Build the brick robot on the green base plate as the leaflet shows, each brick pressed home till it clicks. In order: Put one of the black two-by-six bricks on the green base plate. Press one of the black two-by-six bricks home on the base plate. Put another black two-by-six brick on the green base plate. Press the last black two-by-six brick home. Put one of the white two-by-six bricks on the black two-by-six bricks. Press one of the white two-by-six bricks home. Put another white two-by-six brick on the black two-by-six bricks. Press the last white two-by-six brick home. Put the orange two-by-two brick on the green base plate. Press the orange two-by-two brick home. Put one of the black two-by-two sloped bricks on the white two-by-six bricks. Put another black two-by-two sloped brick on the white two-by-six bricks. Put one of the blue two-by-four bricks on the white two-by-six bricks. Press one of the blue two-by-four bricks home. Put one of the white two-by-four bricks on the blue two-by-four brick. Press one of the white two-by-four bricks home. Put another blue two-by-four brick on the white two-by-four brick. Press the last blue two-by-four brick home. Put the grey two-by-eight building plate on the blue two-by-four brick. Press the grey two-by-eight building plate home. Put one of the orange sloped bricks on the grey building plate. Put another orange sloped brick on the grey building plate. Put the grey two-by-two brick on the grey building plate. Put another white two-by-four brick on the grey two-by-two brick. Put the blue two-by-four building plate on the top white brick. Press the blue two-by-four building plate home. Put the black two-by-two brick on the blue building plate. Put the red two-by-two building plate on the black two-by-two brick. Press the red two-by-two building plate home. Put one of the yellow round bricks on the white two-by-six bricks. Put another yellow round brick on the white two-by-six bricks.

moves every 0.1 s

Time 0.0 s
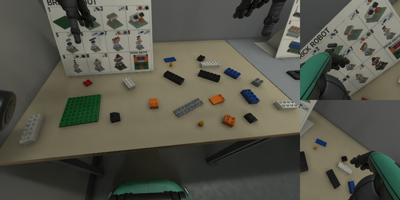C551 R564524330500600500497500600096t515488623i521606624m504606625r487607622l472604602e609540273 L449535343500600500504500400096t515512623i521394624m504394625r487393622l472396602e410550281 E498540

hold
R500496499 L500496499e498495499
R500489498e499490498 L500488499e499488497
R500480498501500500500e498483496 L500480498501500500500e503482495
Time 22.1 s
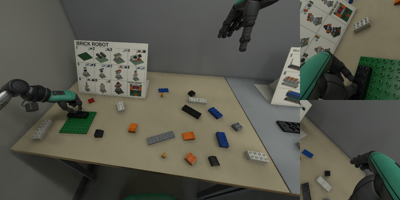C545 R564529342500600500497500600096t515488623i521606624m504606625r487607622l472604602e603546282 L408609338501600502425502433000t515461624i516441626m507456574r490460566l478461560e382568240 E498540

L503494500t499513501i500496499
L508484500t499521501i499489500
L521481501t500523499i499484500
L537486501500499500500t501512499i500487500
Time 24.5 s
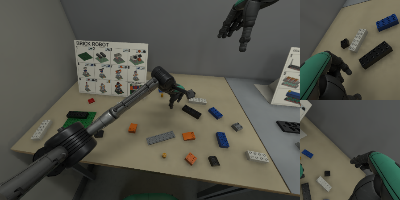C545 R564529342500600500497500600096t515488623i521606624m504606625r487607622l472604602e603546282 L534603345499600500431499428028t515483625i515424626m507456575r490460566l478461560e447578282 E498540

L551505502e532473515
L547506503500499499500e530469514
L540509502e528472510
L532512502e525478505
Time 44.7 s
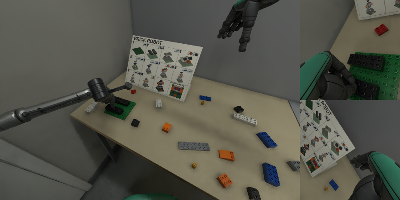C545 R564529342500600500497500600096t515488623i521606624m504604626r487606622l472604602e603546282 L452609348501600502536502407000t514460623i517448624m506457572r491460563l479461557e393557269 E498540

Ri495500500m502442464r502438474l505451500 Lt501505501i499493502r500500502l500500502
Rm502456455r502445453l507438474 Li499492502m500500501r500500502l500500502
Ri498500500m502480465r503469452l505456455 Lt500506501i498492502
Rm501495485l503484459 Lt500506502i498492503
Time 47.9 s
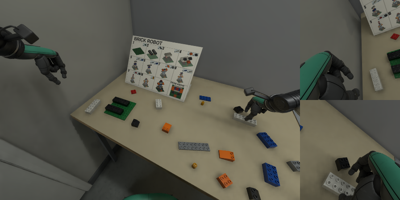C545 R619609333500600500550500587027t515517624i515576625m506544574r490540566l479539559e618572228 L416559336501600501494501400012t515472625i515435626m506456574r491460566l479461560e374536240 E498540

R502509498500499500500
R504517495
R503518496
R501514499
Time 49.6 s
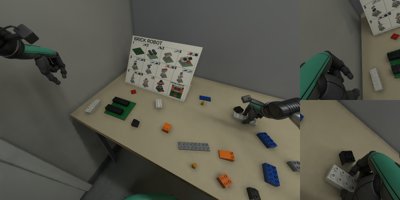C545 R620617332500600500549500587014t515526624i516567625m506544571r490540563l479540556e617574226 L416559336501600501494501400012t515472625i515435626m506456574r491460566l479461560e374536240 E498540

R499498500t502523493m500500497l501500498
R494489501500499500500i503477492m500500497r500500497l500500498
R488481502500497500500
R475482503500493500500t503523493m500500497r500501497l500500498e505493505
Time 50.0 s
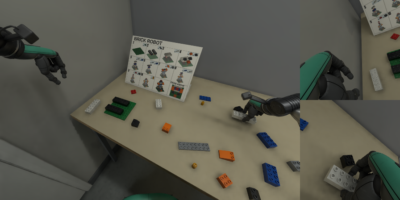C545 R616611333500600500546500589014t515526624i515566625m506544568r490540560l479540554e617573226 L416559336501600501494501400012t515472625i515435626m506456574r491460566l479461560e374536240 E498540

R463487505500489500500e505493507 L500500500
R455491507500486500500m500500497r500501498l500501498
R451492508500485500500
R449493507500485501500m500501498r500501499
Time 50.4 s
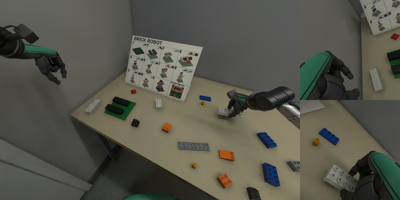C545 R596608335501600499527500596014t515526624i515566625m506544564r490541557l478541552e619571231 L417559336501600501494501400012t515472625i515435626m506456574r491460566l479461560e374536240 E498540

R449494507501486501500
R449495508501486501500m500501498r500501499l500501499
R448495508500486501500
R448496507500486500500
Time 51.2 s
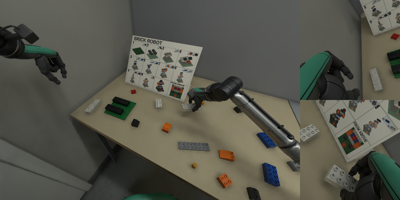C545 R551604342500600500484500599015t516526624i515566625m506545562r490542556l478542551e606580253 L417559336501600501494501400012t515472625i515435626m506456574r491460566l479461560e374536240 E498540

R449496508500486500500
R449496507501486500500
R449496506501486501500
R450497507500486501500
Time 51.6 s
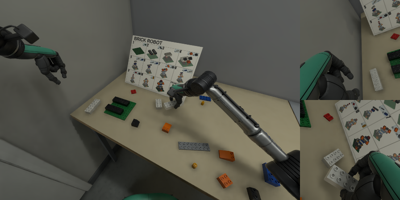C545 R529603345500600500463500593015t516526624i515566625m506545562r490542556l478542551e595584265 L417559336501600501494501400012t515472625i515435626m506456574r491460566l479461560e374536240 E498540

R450497507500486500500
R449497507501486500500
R449497507501486501500
R449498507500486501500
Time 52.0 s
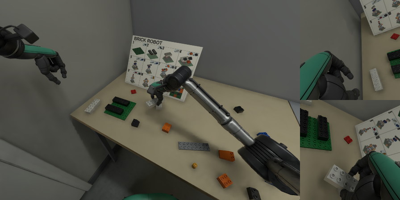C545 R506602349501600499444501583015t516526624i515566625m506545562r490542556l478542551e580584275 L417559336501600501494501400012t515472625i515435626m506456574r491460566l479461560e374536240 E498540

R449498507500486501500
R449498507501486501500
R450498506501486500500
R450498507501486500500
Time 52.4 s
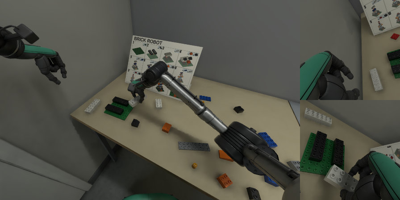C545 R484602352501600499427501569015t516526624i515566625m506545562r490542556l478542551e564580284 L417559336501600501494501400012t515472625i515435626m506456574r491460566l479461560e374536240 E498540

R450499507501487501500
R450500507501487501500
R450500507500486501500e462476513
R453501506500486501500e467468514
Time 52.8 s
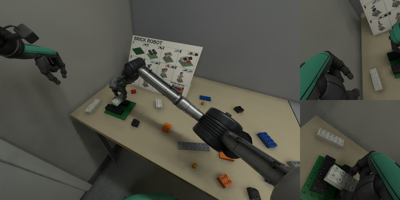C545 R461602355501600499414501552015t516526624i515566625m506545562r490542556l478542551e547571290 L417559336501600501494501400012t515472625i515435626m506456574r491460566l479461560e374536240 E498540

R458503506501488501500e469465512
R465507506501490501500e469469506
R473509505500493501500e470476501
R486506504500497501500e482487499
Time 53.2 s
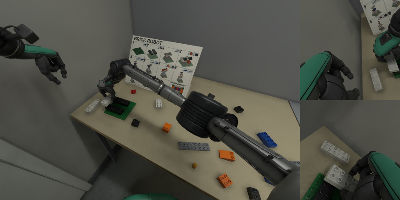C545 R447605357501600499408501539015t516526624i515566625m506545562r490542556l478542551e532558293 L417559336501600501494501400012t515472625i515435626m506456574r491460566l479461560e374536240 E498540

R496502502
hold
hold
R506501501500499501500
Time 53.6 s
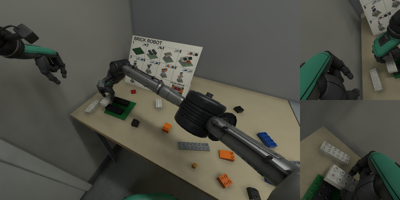C545 R447605357500600500408500539015t516526624i515566625m506545562r490542556l478542551e531557293 L417559336501600501494501400012t515472625i515435626m506456574r491460566l479461560e374536240 E498540

R511503501e514503504
R509506501e510501503
R503508501e502499501
R500509499e499500501
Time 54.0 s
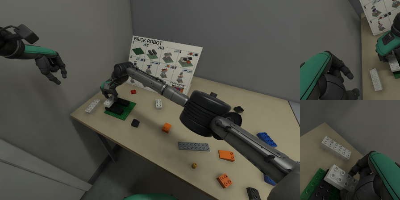C545 R450608358500600500408500539015t516526624i515566625m506545562r490542556l478542551e534557294 L416559336501600501494501400012t515472625i515435626m506456574r491460566l479461560e373536240 E498540

R500508499e499501501
R500506500e500499501
R500504500
hold
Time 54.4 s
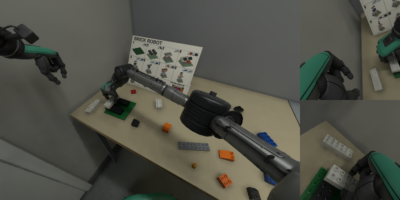C545 R450610358499600500408500539015t516526624i515566625m506545562r490542556l478542551e534557294 L417559336501600501494501400012t515472625i515435626m506456574r491460566l479461560e374536241 E498540

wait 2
Rt501512497i502488497
Rt500501500i500500501
Rt500499500i500501500e500497501
Rt500499500i500501500
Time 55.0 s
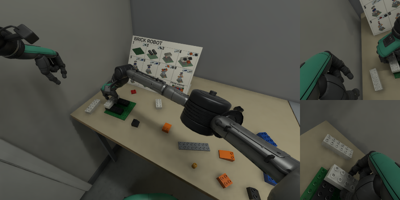C545 R450611358500600500408500539018t516524624i515568626m506545562r490542556l478542551e534557294 L417559336501600501494501400012t515472625i515435626m506456574r491460566l479461560e374536240 E498540

Rt500498500i500501499
Rt500498500i500502500
Rt500497500i500503500
Rt500499500m500500501r500500501l500500501
Rm500499505r500500503l501498503
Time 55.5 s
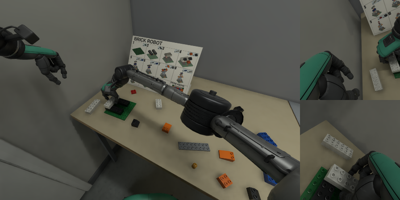C545 R450611358500600500408500539022t516521624i515571626m506545563r490542556l478542552e535557294 L417560336501600501494501400012t515472625i515435626m506456574r491460566l479461560e374536240 E498540

Rm500499508r500499504l501497504
R500491500m500499508r500498507l500499503e503491504
R501479500m500500506r500500504l500500502e507482509
R501478500500503500500m500499503r500500504l500500502e510481508
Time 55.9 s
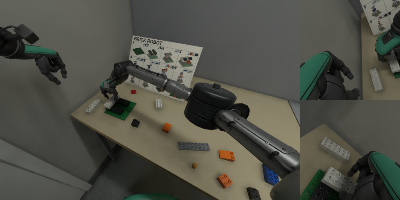C545 R450605358499600500408500539021t516522624i515572626m506544572r490541563l478540556e536553296 L417559336501600501494501400012t515472625i515435626m506456574r491460566l479461560e374536240 E498540

R501489499500511500500m500500502r500500502e510487507
R501497499500517500500m500500502r500500502l501500502e509492505
R501500499500520500500r500500502
R500500500500522500500l501500502
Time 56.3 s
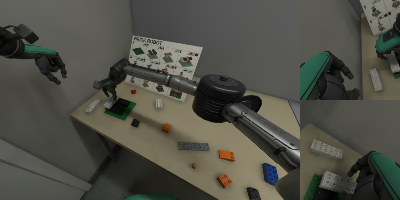C545 R450604358500600500421500562021t516522624i515572626m507543574r490541565l479539558e540548298 L417559336501600501494501400012t515472625i515435626m506456574r491460566l479461560e374536240 E498540

R500499500500524500500r500499501
R500499499500525500500
R500500499500524500500l500500501
R499499499500522500500
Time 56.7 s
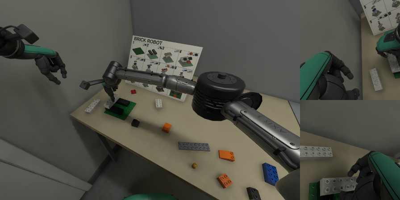C545 R450603357500600500448500586021t516522624i515572626m507543574r490540566l479539559e539546298 L417559336501600501494501400012t515472625i515435626m506456574r491460566l479461560e374536240 E498540

R499499500500519500500
R500499500500514500500
hold
hold
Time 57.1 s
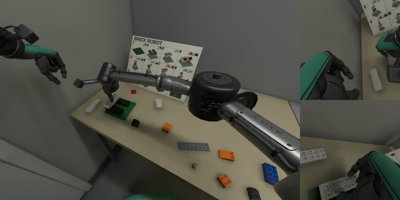C545 R450603357499600500463500593021t516522624i515572626m507543574r490540566l479539560e536546297 L417559336501600501494501400012t515472625i515435626m506456574r491460566l479461560e374536240 E498540

hold
Rt500505500i500494500
Rt499511500i500488500
Rt500511500i501487500
Rt500509500i501493500
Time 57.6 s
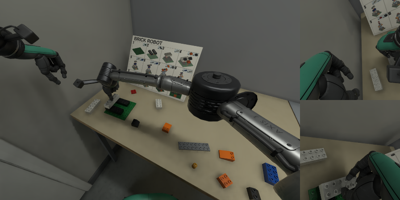C545 R450603357500600500463500593005t515532624i516560626m507543574r490540566l479539560e536546297 L417559336501600501494501400012t515472625i515435626m506456574r491460566l479461560e374536240 E498540

Rt500503500i500496500
hold
Rt500504499i501493498m500500499r500500499l500500499
Rt500502500i500499500m499500500r500501500l501500500
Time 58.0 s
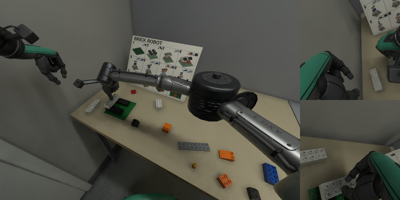C545 R450603357500600500463500593000t515535624i516555625m507543574r490540566l478539559e536546297 L417559336501600501494501400012t515472625i515435626m506456574r491460566l479461560e374536240 E498540

R499500499i500501500r500500501
R499501499500500499500m500500501r500500501l500500501
R499503500
R499504500
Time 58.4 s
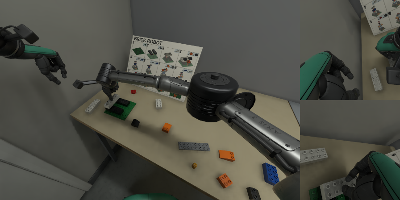C545 R450604357500600500463500593000t515535624i516557625m506543575r490540567l478539560e535546297 L417559336501600501494501400012t515472625i515435626m506456574r491460566l479461560e374536240 E498540

R500505500
R500507499
R500509500
R500512500i500501500
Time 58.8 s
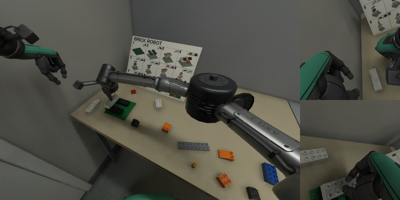C545 R449604358500600501463499593000t515536624i516557625m506543575r490540567l478539560e534547297 L416559336501600502494502400012t515472625i515435626m506456574r491460566l479461560e373536241 E498540

R501514500
R501515500
R501517501
R501518501
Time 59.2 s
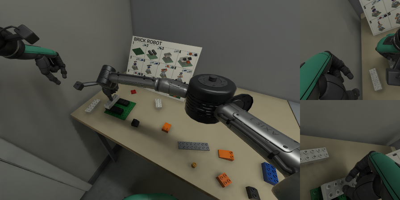C545 R449605358500600501463499593000t514536624i516558625m506544575r490540567l478539560e534547298 L416559337501600502494502400012t515472625i515435626m506456574r491460566l479461560e373536241 E498540

R501520501i499502501
R501523501
R500502502t502499501
hold
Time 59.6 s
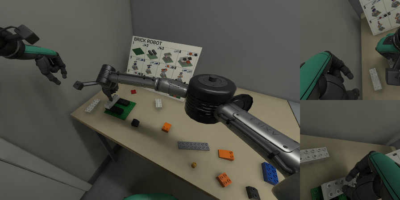C545 R449605358500600500463500593001t515535625i516559626m506544575r490540567l478539560e534547297 L417559336501600501494501400012t515472625i515435626m506456574r491460566l479461560e373536241 E498540

hold
Rt500501500i500501500
Ri500499500
Ri500499499
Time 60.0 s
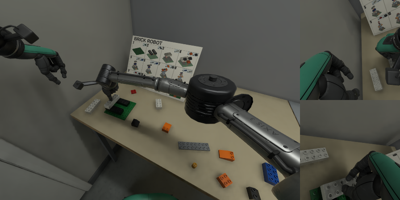C545 R449605358500600500463500593001t516536625i515560626m506544575r490540567l478539560e534547297 L417559336501600502494502400012t515472625i515435626m506456574r491460566l479461560e374536241 E498540

R503497499t499495500i500502499 L501505504500501500500t500503500i500496500
R506486498t499488500i499509499 L502514508500503500500t500509500i500490500
R514476499500501500500t499490500 L504523512500504500500t500514500i500486500
R527475497500502500500t500494500i499506500 L505531514500504500500t500517500i499483500
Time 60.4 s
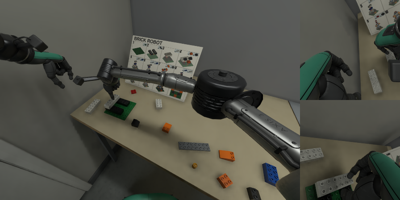C545 R454598357500600501464500593015t514526625i515567625m506544575r490540567l478539560e539545298 L418567340501600501490501401028t515483625i515424626m506456574r491460566l479461560e374537242 E498540

R539477495500503500500e542488508 L505539515500505500500t500518499i499483499
R545478494499503500500e546486506 L505544516500506500500t500518499i500482499
R548479494499502500500 L506546516500506500500t500517499i500484499
R549481494499502500500 L505547516500506501500t501516498i501487499
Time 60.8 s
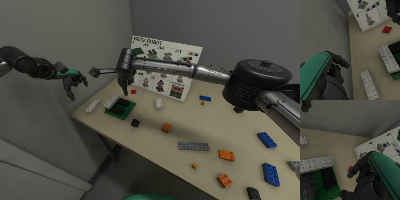C545 R473589354500600501468499595015t515525625i515568625m506544575r490540567l478539560e559540301 L420586347501600500481500402061t515505624i515401625m506456574r491460566l479461560e376543247 E498540

R550481494499503499500 L505545516501506501500t500510499i500491499
R550481494499503499500 L504543514501506500500
R550481493499503500500e544490488 L504538512501505500500t500501500
R550482493499503500500e543489485 L503533509500504500500i500499500
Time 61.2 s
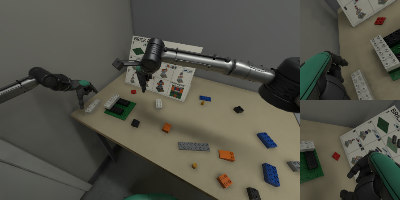C545 R495581351500600501472499596015t515525625i515568625m506544575r490540567l478539560e579538297 L422604353501600500473500404071t515512623i515396624m506456574r491460566l479461560e379550252 E498540

R550482494499503499500 L502524505
R550483494499503499500 L501512502501501500500
R550482494499503500500
R550482493499503500500
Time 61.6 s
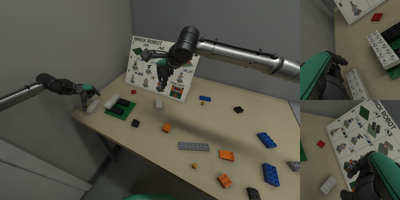C545 R514574349500600501476499597015t515525625i515568625m506544575r490540567l478539560e597535288 L422609355501600500471500404072t515512623i515394624m506456574r491460566l479461560e381552254 E498540

R551483493499502499500e535491472
R551483494499502499500
R550484494499503500500
R550484494500503500500
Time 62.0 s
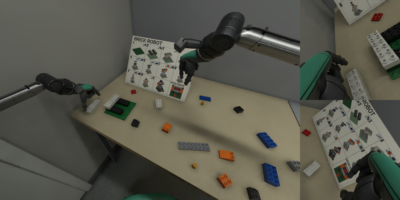C545 R539566346500600500480500598015t515525625i515568625m506544575r490540567l478539560e611532275 L422609355501600500471501404072t515512623i515394624m506456574r491460566l479461560e381552254 E498540

R550484494500503500500
R550485494499503500500
R548487494499503500500
R545489495
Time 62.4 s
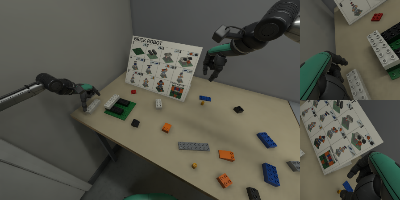C545 R560560343500600500485500599015t515525625i515568625m506544575r490540567l478539560e621532261 L422609355501600500471501404072t515512623i515394624m506456574r491460566l479461560e381552254 E498540

R541493495500502499500
R535499496500503499500
R524503497
R511502499
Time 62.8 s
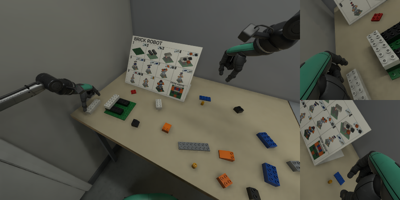C545 R574560341501600500487500599015t515525625i515568625m506544575r490540567l478539560e625532251 L422609355501600500471501404072t515512623i515394624m506456574r491460566l479461560e381552254 E498540

R503500500
hold
hold
L496508498499500501500
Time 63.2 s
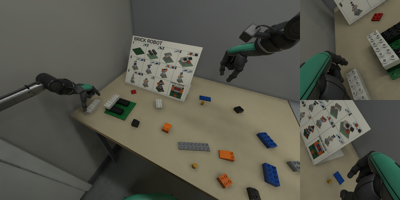C545 R574560341501600500487500599015t515525625i515568625m506544575r490540567l478539560e625532251 L422609355501600500471501404072t515512623i515394624m506456574r491460566l479461560e381552254 E498540

L494516496
L495517497
L498514499
L500508500
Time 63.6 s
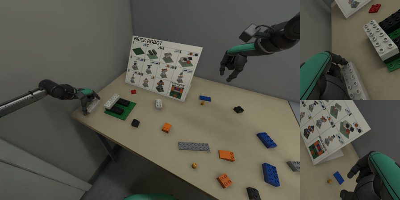C545 R574560341501600500487500599015t515525625i515568625m506544575r490540567l478539560e625532251 L420616354500600499471499404072t515512623i515394624m506456574r491460566l479461560e381554253 E498540

hold
hold
Lt500498501i500508502
Lt500492502i500510502
Lt500488501i500509501
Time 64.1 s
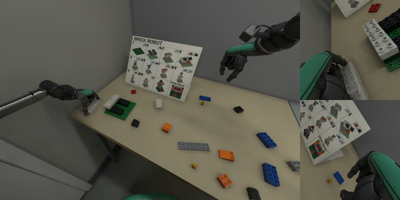C545 R574560341501600500487500599015t515525625i515568625m506544575r490540567l478539560e625532251 L420616354500600499471499404068t515511623i515400625m506456574r491460566l479461560e381554253 E498540

Lt500494502i500506502
Lt500484504i500515503m500500497r500500498l500500498
Lt501475505i501526503r500500497l501500497
Lt500473504i501529503m500500497
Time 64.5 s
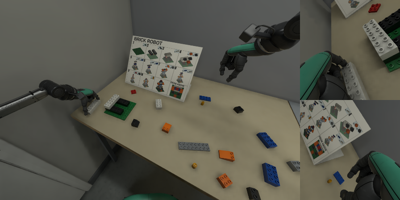C545 R574560341501600500487500599015t515525625i515568625m506544575r490540567l478539560e625532251 L420616354500600500471500404065t515509624i515402626m506456572r491460564l479461558e381554253 E498540

Lm500500497r500500497l501499497
L500498499t500473504m500500497r500500497
L500488499i501526502m500500497l500500498
L502475500m500500497r499500497l500500498e497489500
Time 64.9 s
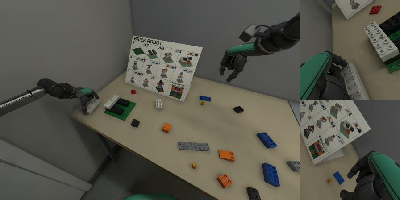C545 R574560341501600500487500599015t515525625i515568625m506544575r490540567l478539560e625532251 L420613353500600500471500404065t515510624i515402626m506456568r491460561l479460555e381553253 E498540

L508467500500501500500
L516466500500503500500t501473504i501525502m500500497r500499497l500499498
L529472500500503500500
L540479501500503500500m500500497r500499498l500499498
